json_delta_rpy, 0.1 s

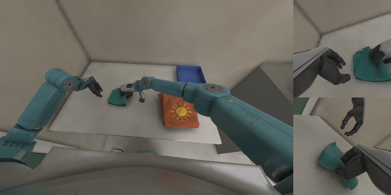R 482 176 864, 5 27 -96, 19 94 27, 10, tips 16 35 123, 21 58 125, 4 61 125. L 440 304 943, -4 -31 -95, -89 -42 18, 30, tips 15 -24 124, 21 -69 125, 4 -69 125. Base. Head 5 56. Camera 122 5 1402, 56 4 -83, 8 -100 0

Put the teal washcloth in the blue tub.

{"right": {"position": {"x": -0.1, "y": 1.2, "z": 4.1}, "rotation": {"roll": 0.6, "pitch": 0.0, "yaw": 0.4}, "grip": 0.00}}
